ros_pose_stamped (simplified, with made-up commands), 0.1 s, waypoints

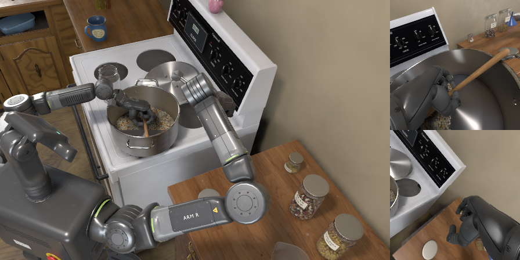R 425 -328 340, 0 0 -100, 91 -42 0, 17, tips 17 24 107, 17 70 108, 6 44 74, -10 40 66, -22 39 60. L 511 -37 88, -19 -37 -91, -59 78 -19, 1, tips 18 -34 106, 19 -55 107, 6 -45 63, -10 -43 56, -22 -42 50. Camera -290 -473 1112, 63 18 -76, 34 -94 6
right_pose: {position: {x: 0.4246, y: -0.3284, z: 0.3402}, orientation: {x: 0.843, y: 0.537, z: 0.000, w: 0.002}}
right_gripper: {position: 0.0174}
right_thumb: {thumb_x: 0.0174, thumb_y: 0.0241, thumb_z: 0.1067}
right_index: {index_x: 0.0170, index_y: 0.0696, index_z: 0.1076}
right_middle: {middle_x: 0.0065, middle_y: 0.0436, middle_z: 0.0743}
right_ring: {ring_x: -0.0101, ring_y: 0.0404, ring_z: 0.0658}
right_little: {little_x: -0.0216, little_y: 0.0390, little_z: 0.0598}
left_pose: {position: {x: 0.5108, y: -0.0365, z: 0.0884}, orientation: {x: 0.294, y: -0.932, z: 0.149, w: 0.151}}
left_gripper: {position: 0.0005}
left_thumb: {thumb_x: 0.0181, thumb_y: -0.0344, thumb_z: 0.1058}
left_index: {index_x: 0.0192, index_y: -0.0553, index_z: 0.1074}
left_middle: {middle_x: 0.0062, middle_y: -0.0446, middle_z: 0.0628}
left_ring: {ring_x: -0.0103, ring_y: -0.0429, ring_z: 0.0560}
left_little: {little_x: -0.0220, little_y: -0.0417, little_z: 0.0505}

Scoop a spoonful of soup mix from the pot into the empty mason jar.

right_pose: {position: {x: 0.4253, y: -0.3284, z: 0.3400}, orientation: {x: 0.844, y: 0.536, z: -0.001, w: 0.000}}
right_gripper: {position: 0.0170}
right_thumb: {thumb_x: 0.0165, thumb_y: 0.0233, thumb_z: 0.1073}
right_index: {index_x: 0.0167, index_y: 0.0702, index_z: 0.1075}
right_middle: {middle_x: 0.0065, middle_y: 0.0436, middle_z: 0.0744}
right_ring: {ring_x: -0.0101, ring_y: 0.0403, ring_z: 0.0658}
right_little: {little_x: -0.0214, little_y: 0.0391, little_z: 0.0599}
left_pose: {position: {x: 0.5368, y: -0.0208, z: 0.0776}, orientation: {x: 0.293, y: -0.938, z: 0.140, w: 0.123}}
left_gripper: {position: 0.0000}
left_thumb: {thumb_x: 0.0189, thumb_y: -0.0422, thumb_z: 0.1032}
left_index: {index_x: 0.0206, index_y: -0.0467, index_z: 0.1025}
left_middle: {middle_x: 0.0062, middle_y: -0.0447, middle_z: 0.0628}
left_ring: {ring_x: -0.0106, ring_y: -0.0423, ring_z: 0.0558}
left_little: {little_x: -0.0216, little_y: -0.0418, little_z: 0.0504}
